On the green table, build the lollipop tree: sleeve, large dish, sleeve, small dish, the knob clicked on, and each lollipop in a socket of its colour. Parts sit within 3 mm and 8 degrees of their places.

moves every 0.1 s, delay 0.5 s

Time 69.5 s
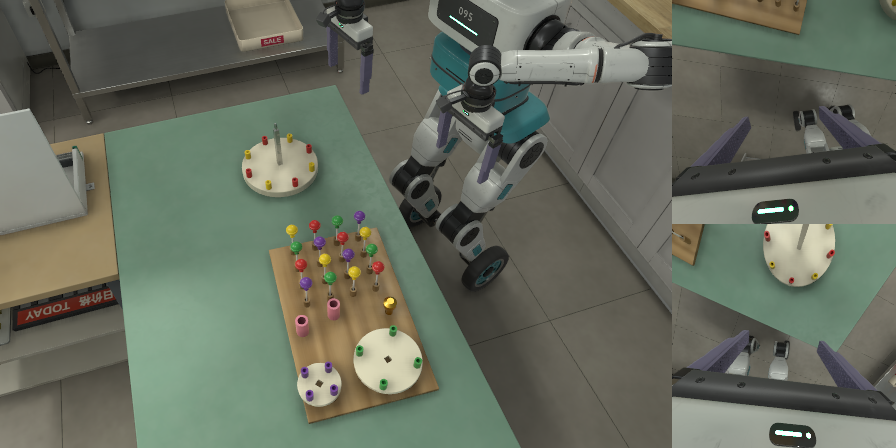C552 R506735551500600500443500582128e491679624 L571740479500600500443500582128e645663468

hold
B500500505
B500500516
B500500532
R501500499 L501500499 B500500547
B500500558
R501500499 L501500500 B500500565
L501500500 B500500568
B500500567
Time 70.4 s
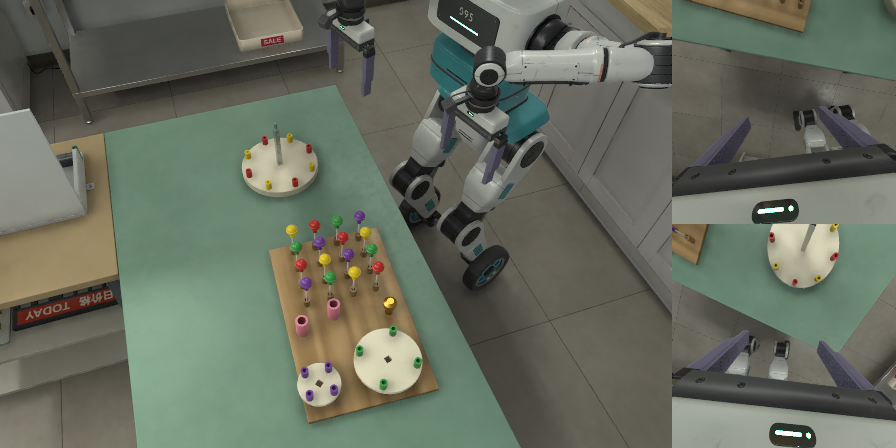C552 R509735544500600500437500578128e490679618 L578740477500600500437500578128e651663470

B500500561
B500500552
B500500539
B500500524
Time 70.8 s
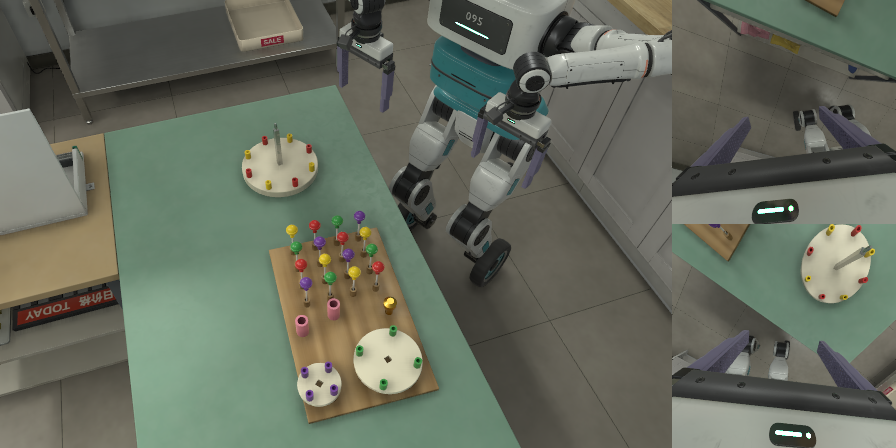C552 R521735525500600500423500564128e487679594 L602740473500600500423500564128e673663480

R499500500 L499500500
R498500501 L498500500
hold
hold
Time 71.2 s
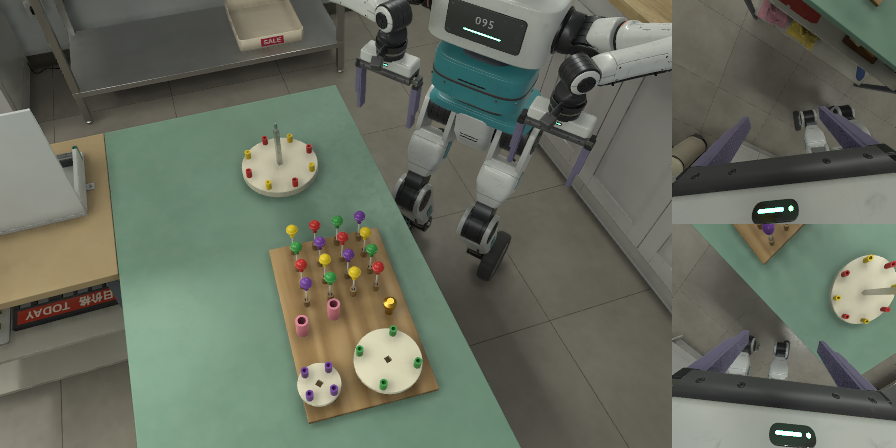C552 R531735512500600500415500552128e488679574 L619740473500600500414500552128e691664492

hold
B501500500
B509500500
B522500500
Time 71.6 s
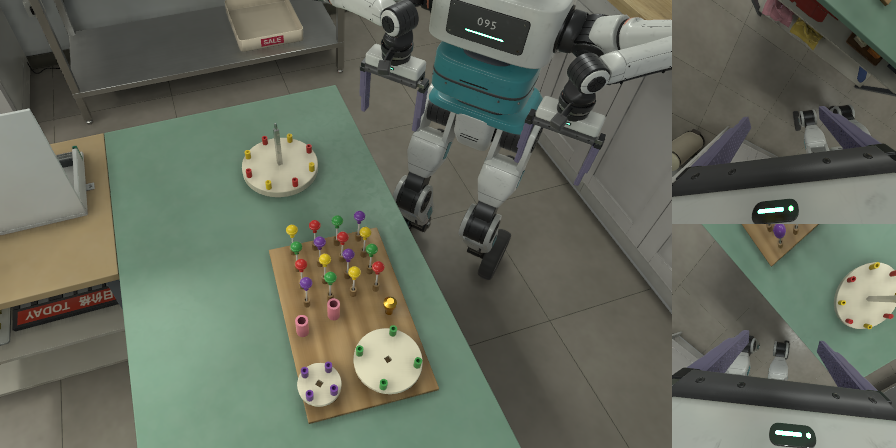C552 R531735512500600500414500551128e488679573 L619740473500600500414500551128e691663493

B537500500
B549500500
B556500500
B558500500
B557500500
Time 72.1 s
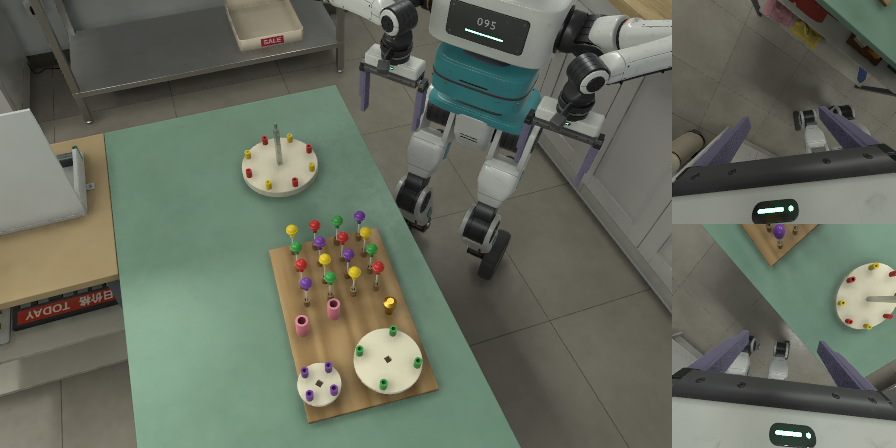C552 R530735511500600500414500551128e485679569 L618740472500600500414500551128e689663489

B551500500
B542500500
B529500500
B514500500
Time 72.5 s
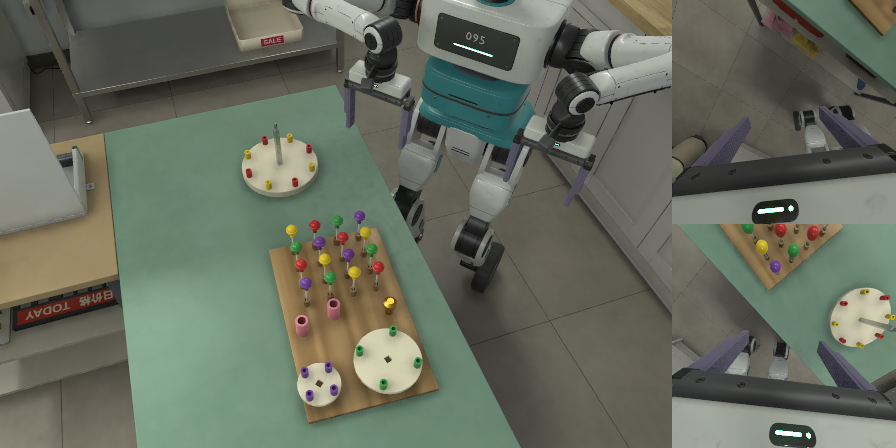C552 R518735491500600500414500551128e473679549 L607740452500600500414500551128e677663469

B503500497
B498500488
B499500476
B500500464
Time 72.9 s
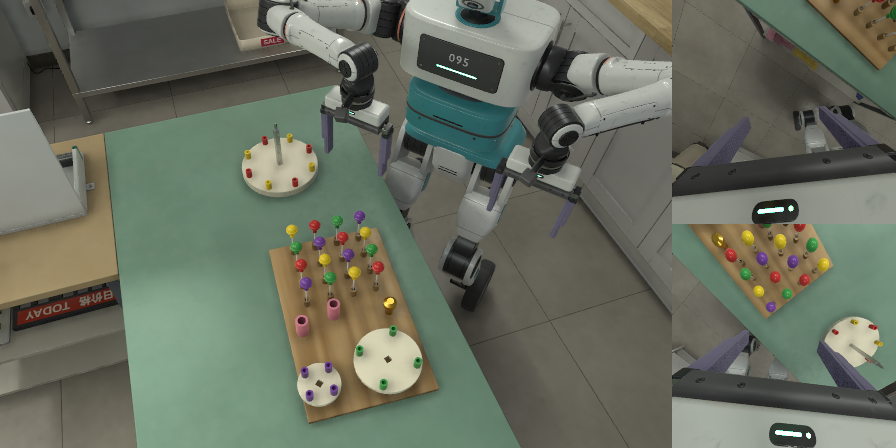C552 R506735472500600500414500551128e463679532 L595741433500600500414500551128e667663452

R498500500 L498500500 B501500454
R499500501 B500500445
L499500500 B500500438
B500500432
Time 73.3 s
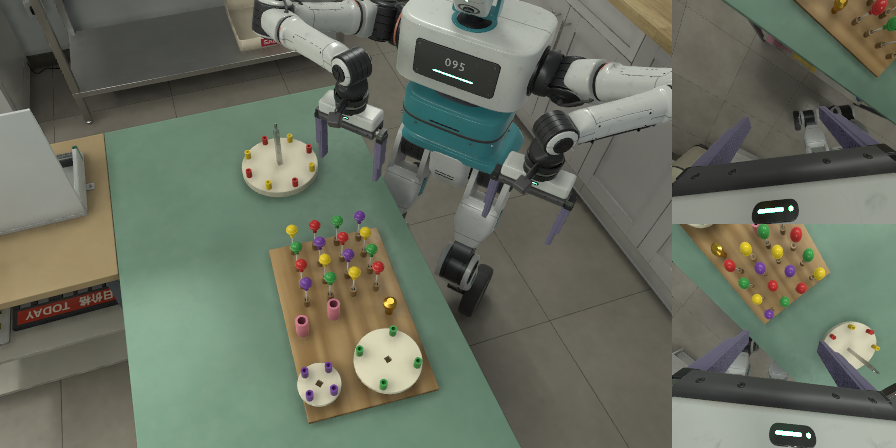C552 R505735474500600500416500554128e463679536 L592740432500600500415500553128e663663449

B501500427
R500500501 B501500424
B500500424
B500500426
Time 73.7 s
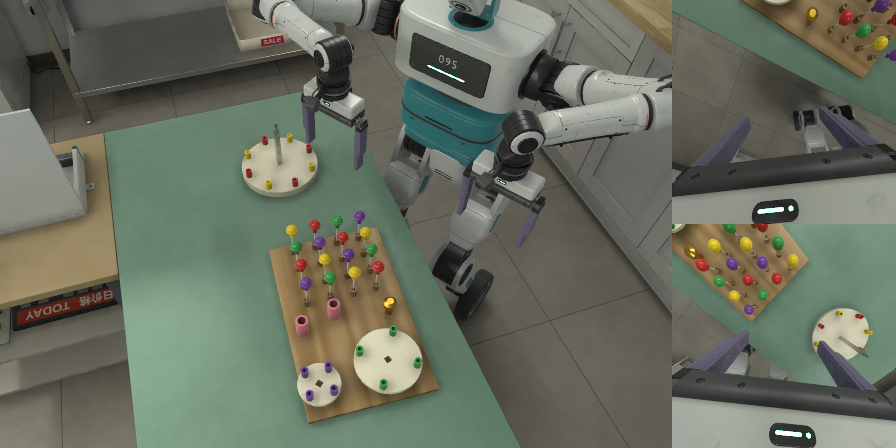C552 R494735487500600500425500566128e462679557 L574740433500600500424500566128e645663437

B500500429
B500500434
B500500441
B500500450
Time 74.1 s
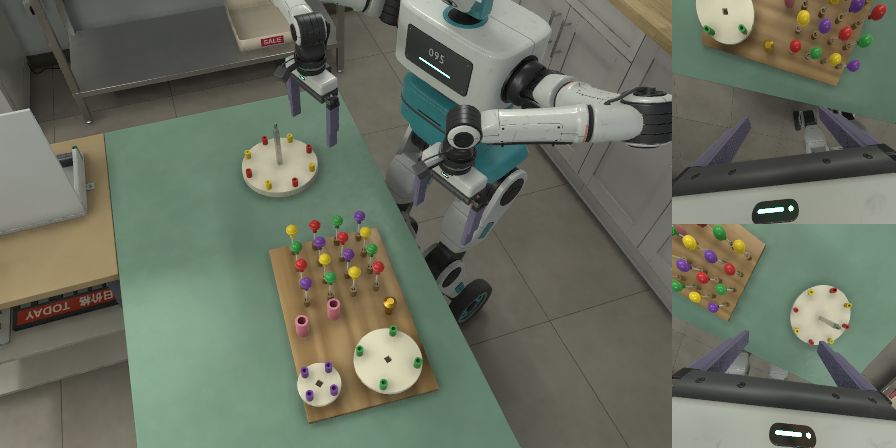C552 R482735509500600500441500581128e467679585 L548740438500600500441500581128e618663426

R500500499 B500500459
B500500470
B500500481
R500500499 L501500499
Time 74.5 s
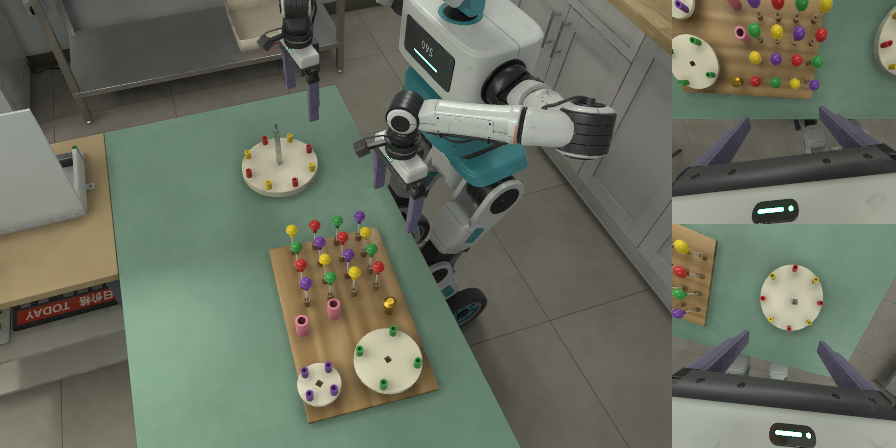C552 R476735534500600500462500592128e477679608 L523740450500600500462500592128e592663422

hold
hold
hold
R500500500
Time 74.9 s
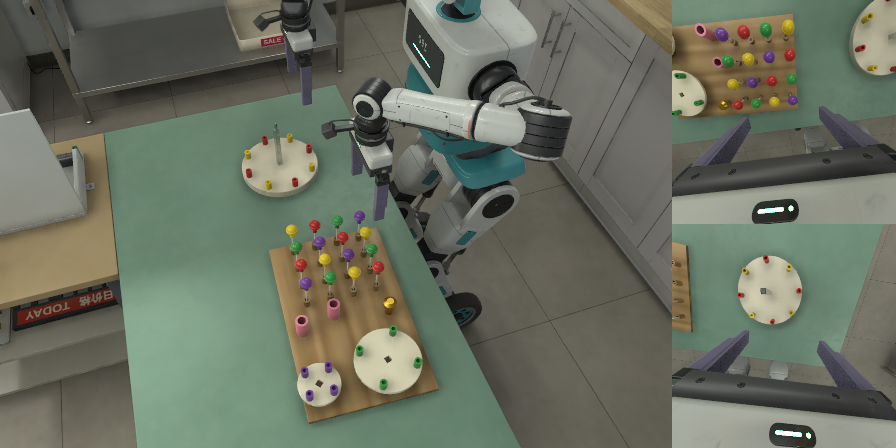C552 R475735544500600500471500596128e483679618 L514740456500600500470500596128e580663422

hold
hold
hold
L499500501502499500500
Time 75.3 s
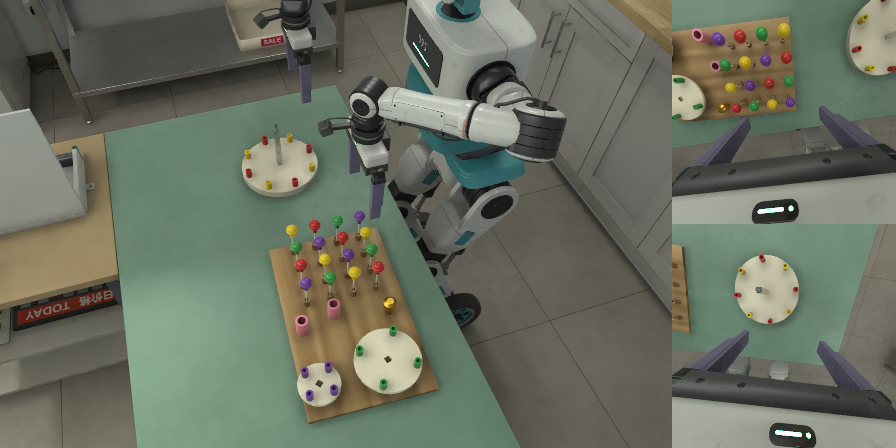C552 R475735544500600500471500596128e483679618 L514740456500600500471500596128e580663422

L498499503504496501500
L496498505507493503500e508502498
L494497507511491504500e511503497
L491495509514488504500e513506495
L487491510517485505500e514508494
L483487510520482507500e517512493
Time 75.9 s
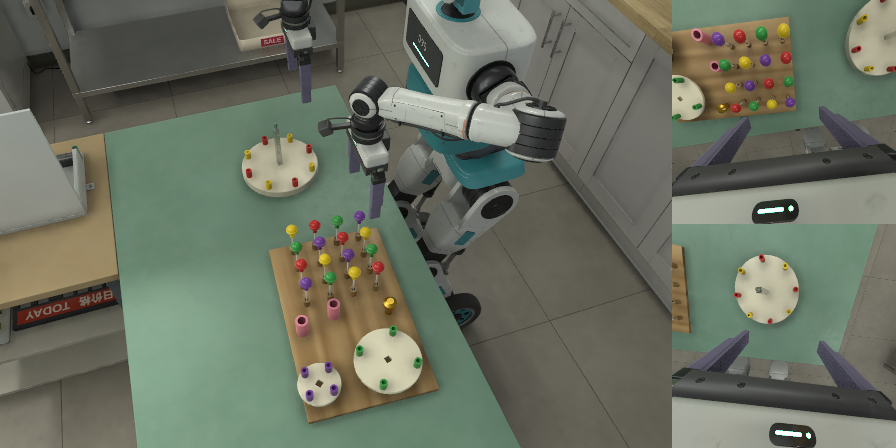C552 R475735544500600500471500596128e483679618 L513740456500600502470498595128e581664421

L479482508523479508500e520513493
L474477505526477508500e521515493
L468470500529475509500e521520492
L464464493532472510500e522523492
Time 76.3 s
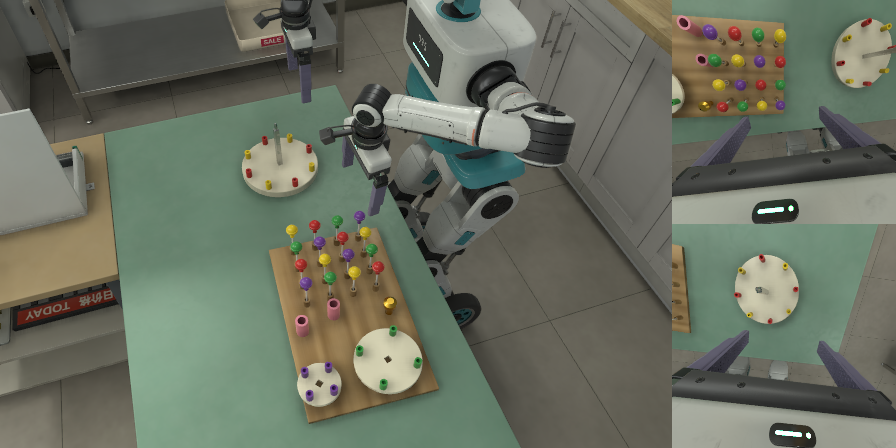C552 R475735544500600500471500596128e483679618 L509738460490597523453476585128e586666419

L462458482535470511500e523525493
L461453468538468511500e520530493
L462453453542467510500e520533494
L464457437545466509500e517536495
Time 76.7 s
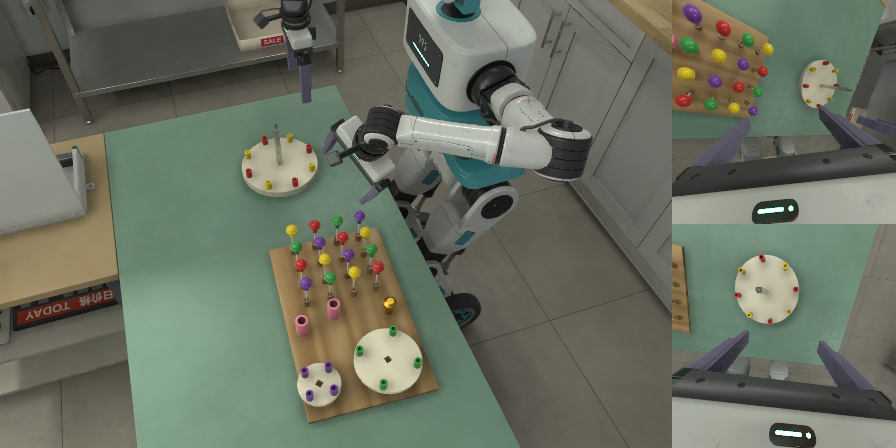C552 R475735544500600500471500596128e483679618 L500729463470583547436446554128e595673416

L469465421548465508500e513540496
L475480409551465506500e509543498
L481498403554466503500e502545498
L485516407559469501500e499544500
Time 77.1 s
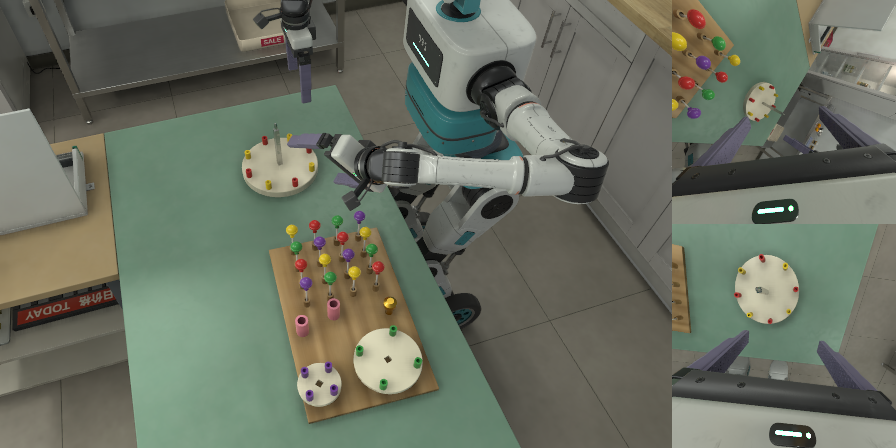C552 R475735544500600500471500596128e483679618 L481708449428537559439425474128e604685413

L487527424565473499500
L488527451566480498500
L490521476562487499500
L492514494557491500500
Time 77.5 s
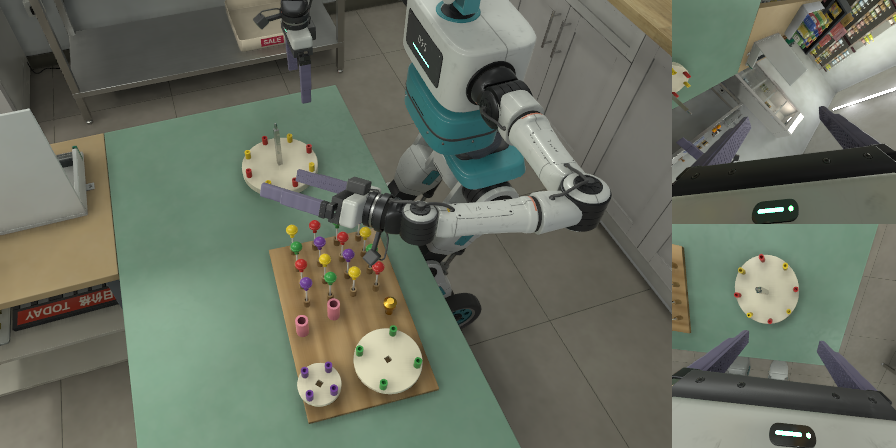C552 R475735544500600500471500596128e483679618 L470698416405499531472463412128e608703412

L494512503554492500500e493503499
L495512508552492500500e493502499
L496510510551492501500e493505500
L496508510550491502500e490507500
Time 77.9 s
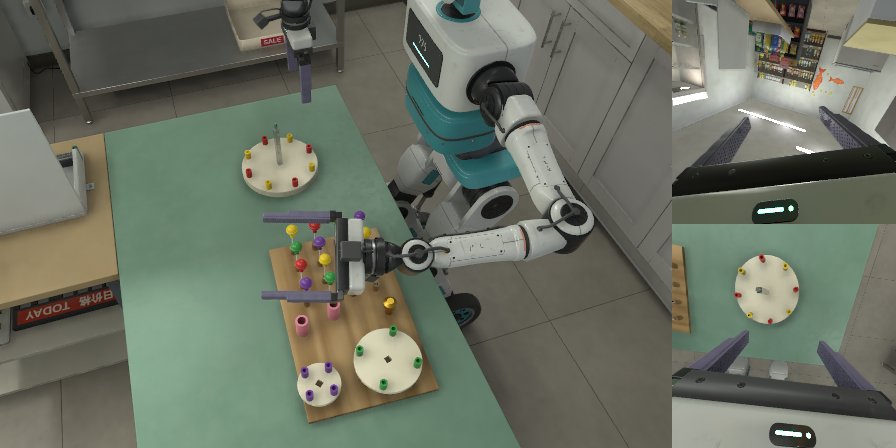C552 R475735544500600500471500596128e483679618 L464709387401495486508564424128e605715412

L496502507548490504500e487507500
L494494505547489506500e484509500
L492487501546488507500e479509500
L490488499545488507500e474509501
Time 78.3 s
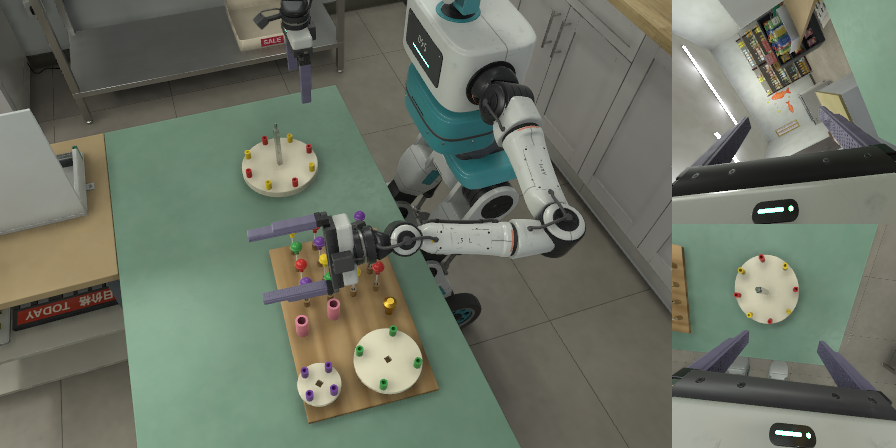C552 R475735544500600500471500596128e483679618 L462715390403511476512599496128e601718412

L490499499543487503500e472505501
L491516500538488496500e471500501
L493528502531489490500e473496501
L496535505525490486500e475492501
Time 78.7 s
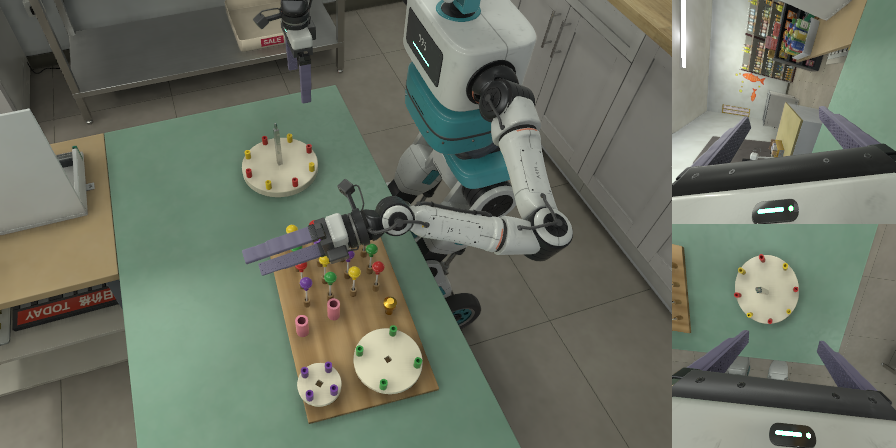C552 R475735544500600500471500596128e483679618 L459713392406522473499576564128e594721412

L500534506521491484500e477489501
L504530507518491484500e479486501
L507524508516491484500e482484501
L510519509514491485500e481486502
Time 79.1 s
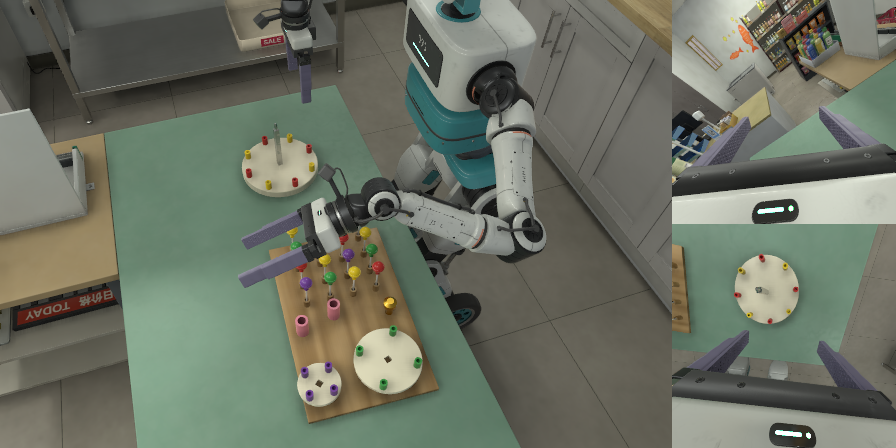C552 R475735544500600500471500596128e483679618 L455718392413542474486529595128e582722413

L512515508512491486500e485486502
L514513506511491486500e486484502
L517511504509490486500e487487503
L520511501508489486500e490486502
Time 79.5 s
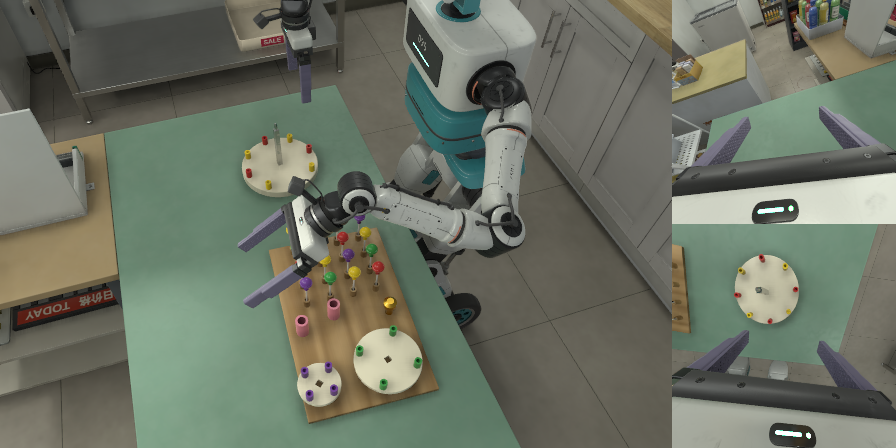C552 R475735544500600500471500596128e483679618 L456730395428566478477507597128e572716413

L522511498507488487500e492486501
L524509496506488487500e493490502
L522508496504489489500e495491501
L520507495503490491500e497494501
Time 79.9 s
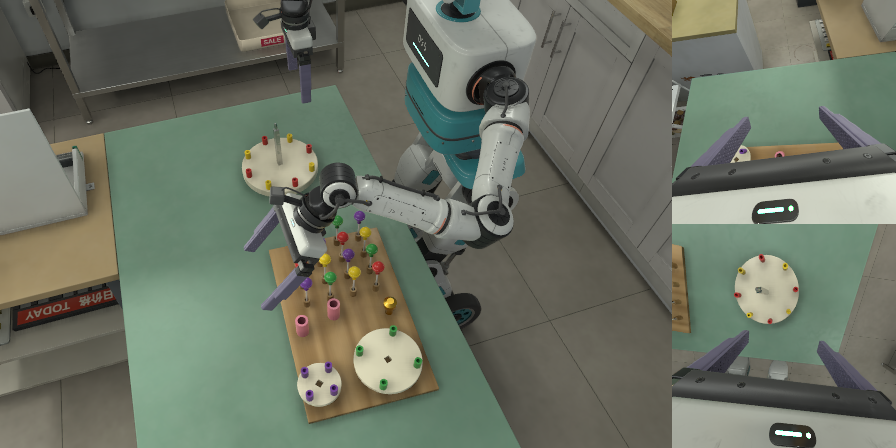C552 R475735544500600500471500596128e483679618 L463737398449585483462496592128e566710414

L517506495502491492500e498495500
L512503497501493494500
L508502499501496496500
hold
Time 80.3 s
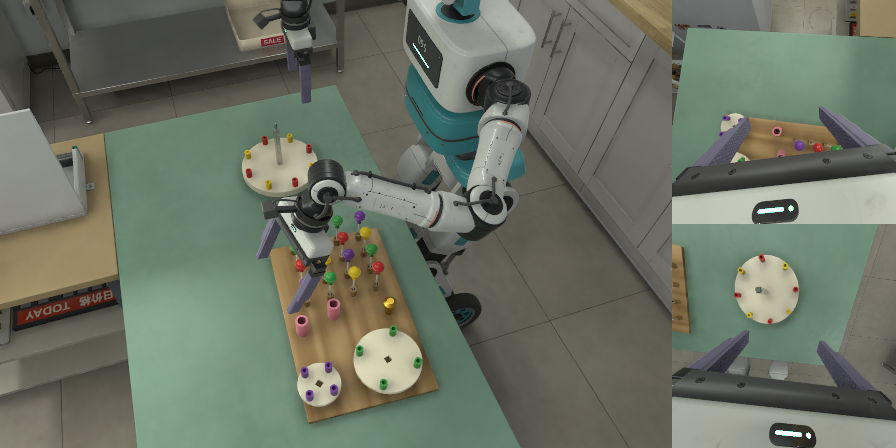C552 R475735544500600500471500596128e483679618 L472741397467593484447496585128e563705415

hold
L500500500
hold
hold
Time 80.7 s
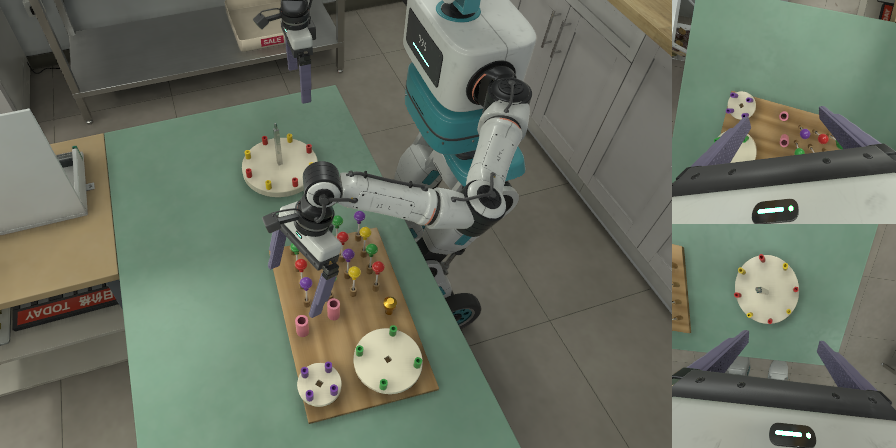C552 R475735544500600500471500596128e483679618 L479743395480597483436500577128e562703415

R499500504 L500507499500500500460
R499500510 L500517499500500500460
R498500518 L500529500500500500460
R497500525 L501538500500500500460
R496500532 L501542500500500500460
R496500538 L500541500500500500460
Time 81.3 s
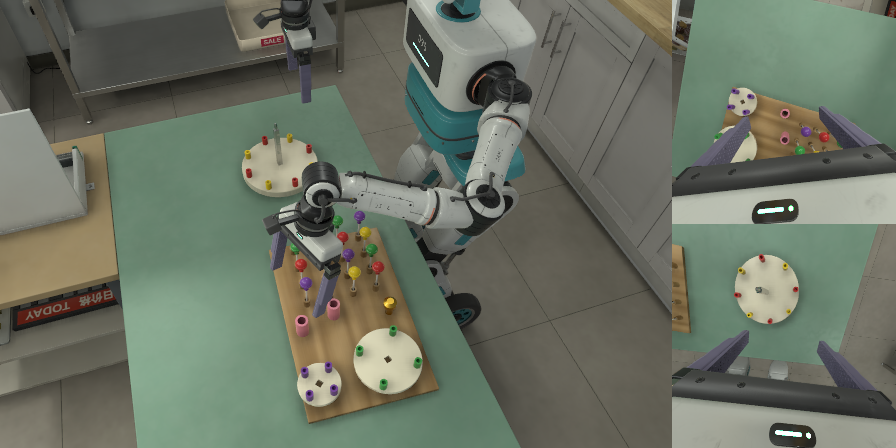C552 R474735545500600500471500596128e483679619 L479744395480597484436500577128e563704415

R495500543 L500532500500500500477
R494500547e518507539 L500521500e504504500
R494500550e521507539 L500510500
R494500552e523511538
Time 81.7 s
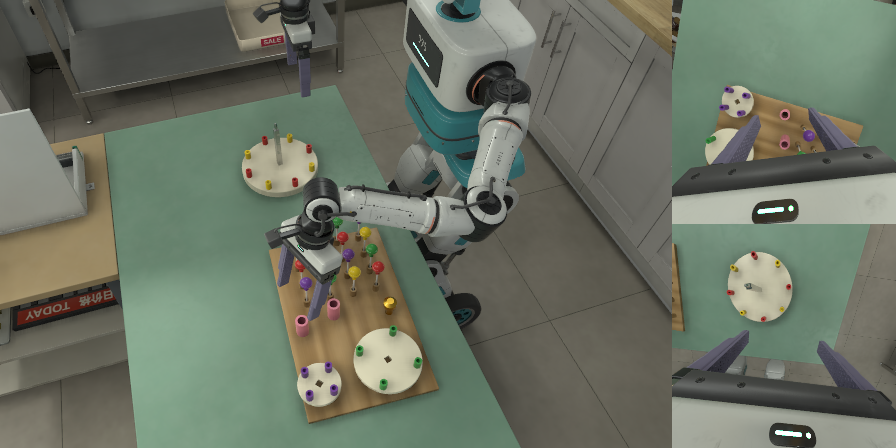C552 R474735553500600500471500596128e485681629 L479758395480597484436500577076e565710414

R494500552e525511535
R494500552
R494500550
R494500548
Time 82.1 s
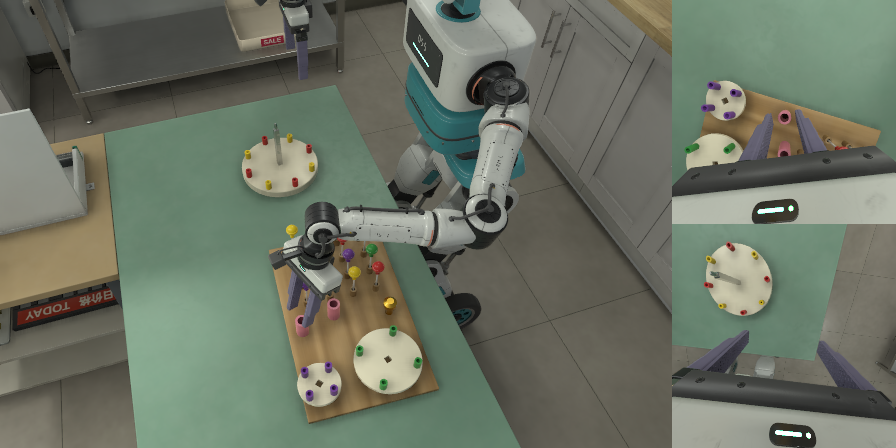C552 R471735576500600499471501596128e493685646 L479770395480597484436500577042e566713414

R495500544
R496500540
R496500534
R496500528
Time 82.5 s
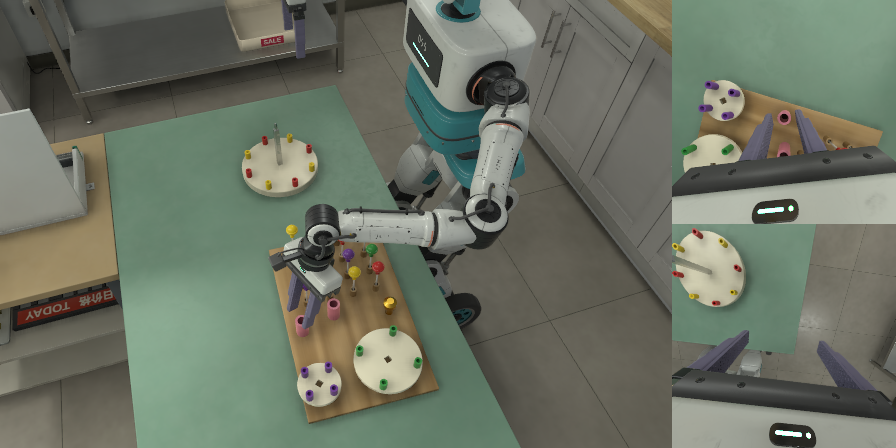C552 R468735599500600499471501596128e505691661 L479770395480597484436500577042e566713414

R497500520
R499500512
R499500505
hold
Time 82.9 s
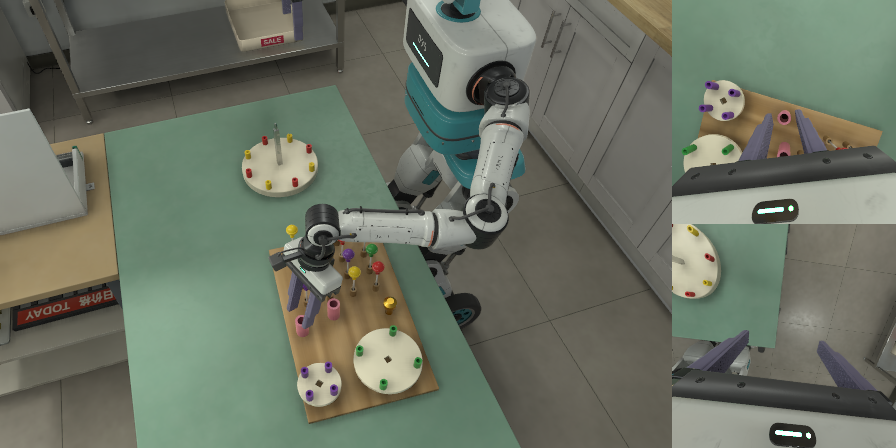C552 R467735616500600499471501596128e514695668 L479770395480597484436500577042e566713414

R500500500
hold
L500501500
L500506500
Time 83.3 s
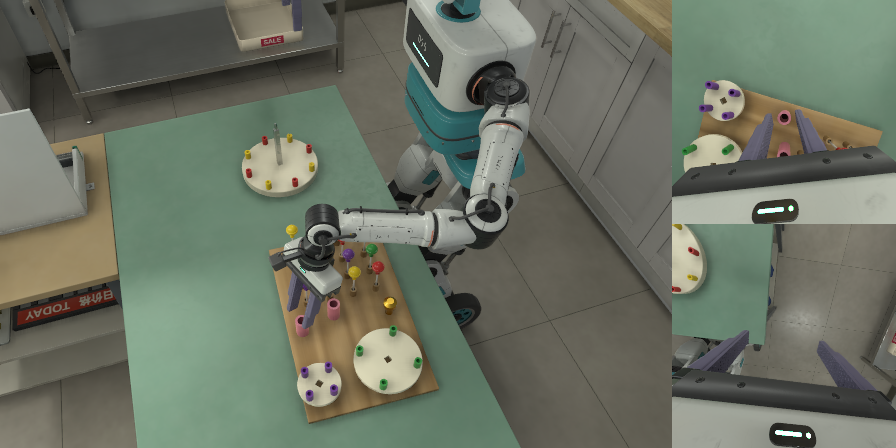C552 R466735623500600500471500596128e517696670 L479770395480597484436500577042e566713414

L501512499500500501500
L501516499
L500517500
L500517500
L500514500
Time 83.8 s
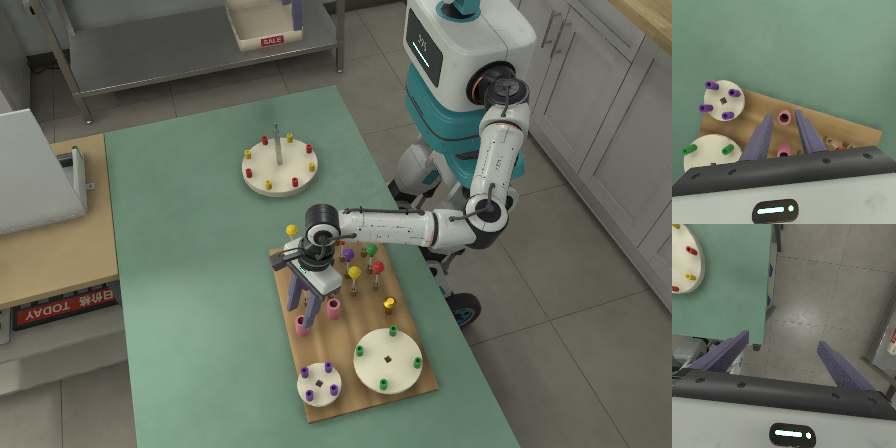C552 R466735623500600500471500596128e517696670 L479771395480597484436500577042e566713414

L500508500
hold
hold
L500500500500500500478
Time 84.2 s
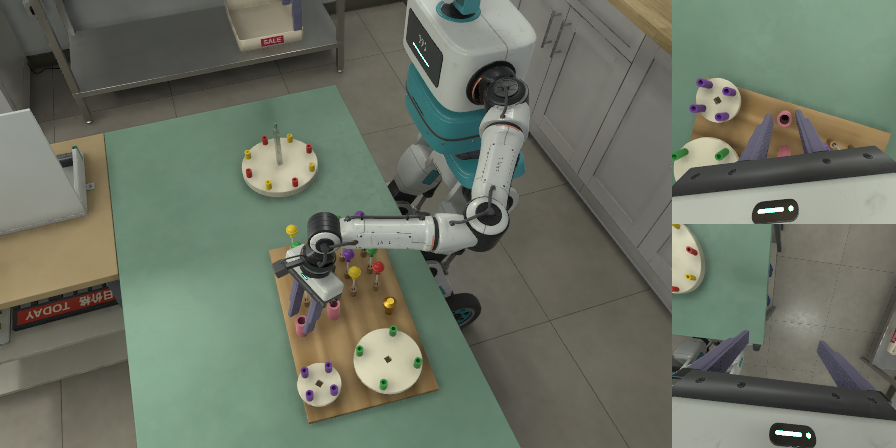C552 R466735623500600500471500596128e517696670 L479778395480596483436500577042e567716414

hold
hold
hold
hold
hold
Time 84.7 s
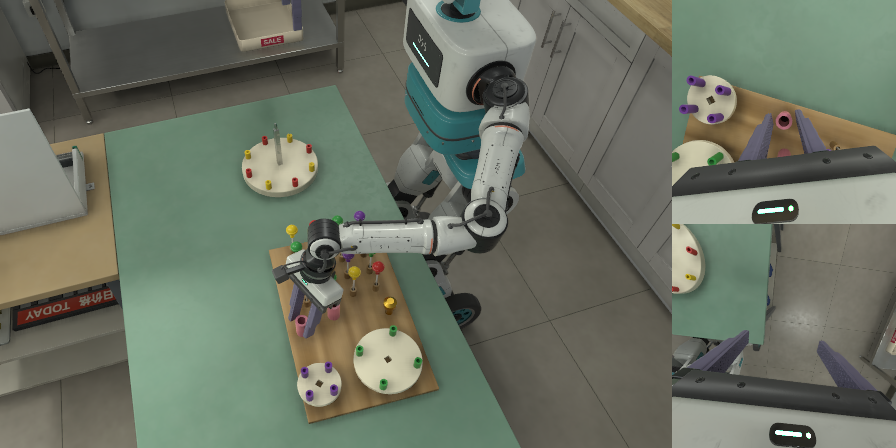C552 R466735623500600500471500596128e517696670 L479781395480597483436500577042e567716414

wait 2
L500492500
L500482500
L500469500
L500459501
L500454503
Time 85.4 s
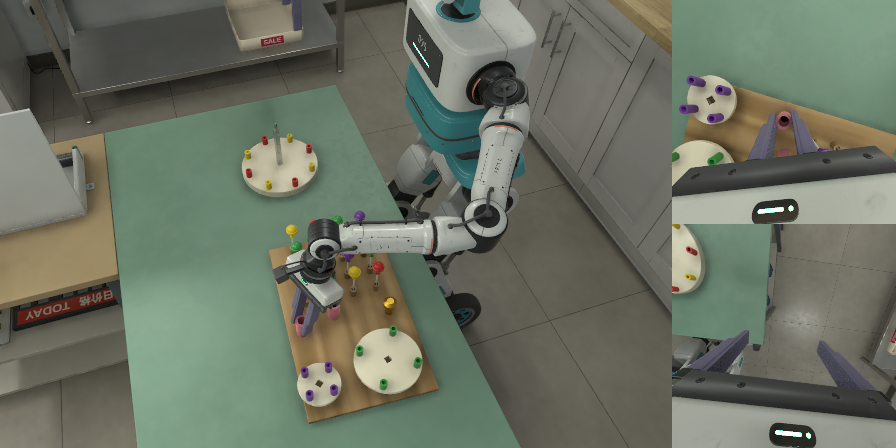C552 R466735623500600500471500596128e517696670 L479781395480597483436500577026e567716414

L499454509e494481500
L496461522500502499500e492485502
L494469536500504499500e491490503
L492479545500505500500
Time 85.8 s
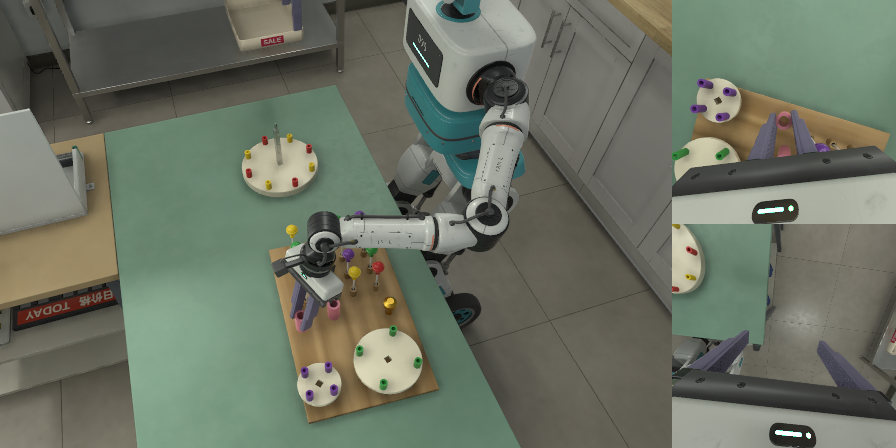C552 R466735623500600500471500596128e517696670 L479768395479596484436499577026e567713414

L491486549500507500500
L491490552500509500500
L491492552500509499500
L491493552501510499500
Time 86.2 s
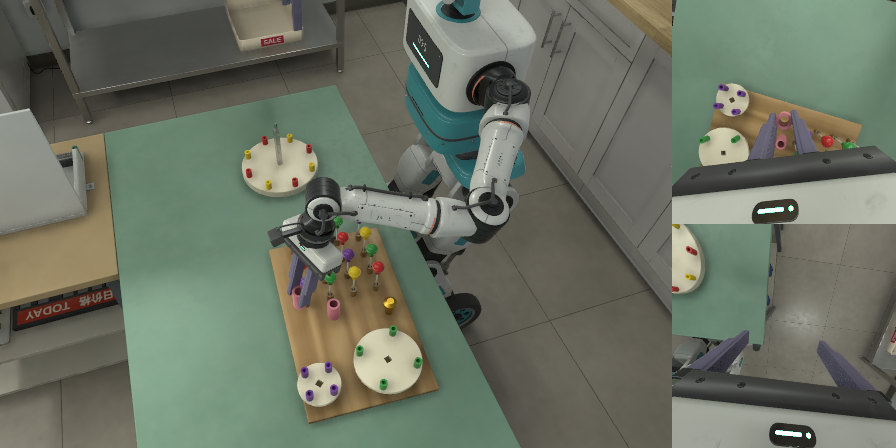C552 R466735623500600500471500596128e517696670 L478750404479596484438500579026e564706415

L491493553501512500500
L491493552500512500500e480496511
L491492552500512500500e478494513
L491492553501513500500e477496515
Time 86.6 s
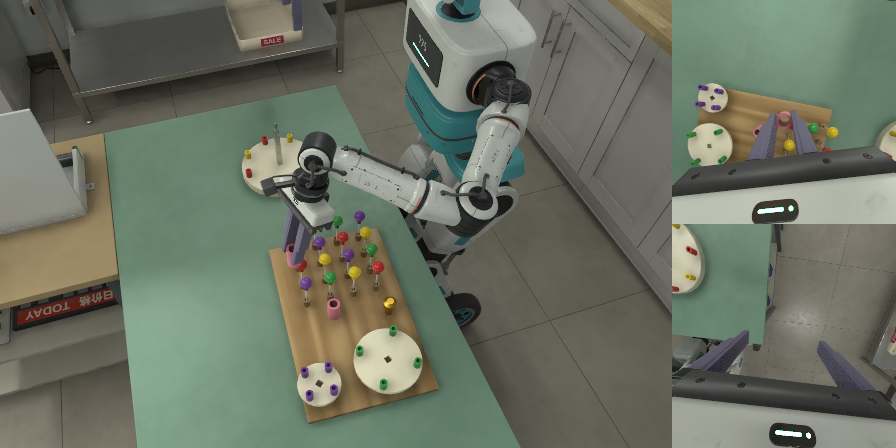C552 R466735623500600500471500596128e517696670 L474745427478596486448501586026e557706417

L491493553501513500500e475497517
L491492552500513500500e474494521
L492493552500512500500e475494522
L492493552501512500500e476493523
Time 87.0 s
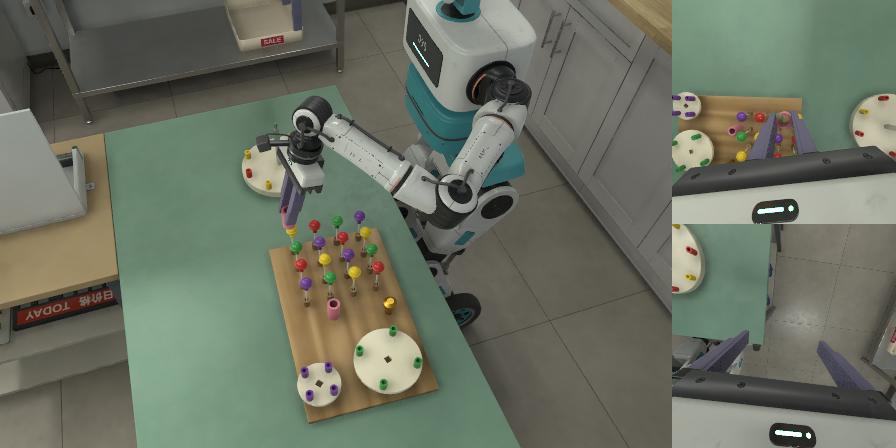C552 R466735623500600500471500596128e517696670 L470742447476596489462501593026e547704423

L491492552501511500500e479483524
Re500501500 L491492552500510500500e479483527
L491492552500509500500e477490532
L491492553501508501500e479492532
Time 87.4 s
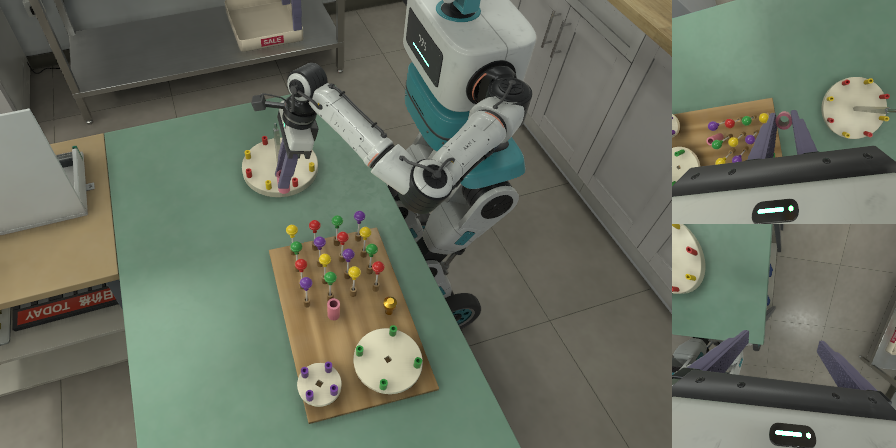C552 R466735623500600500471500596128e517696670 L466739473475597495483501599026e536702432

L492496551501507501500e481494533
L492501548500505500500e483496534
L493507543500503500500e485499533
L495511529500502501500
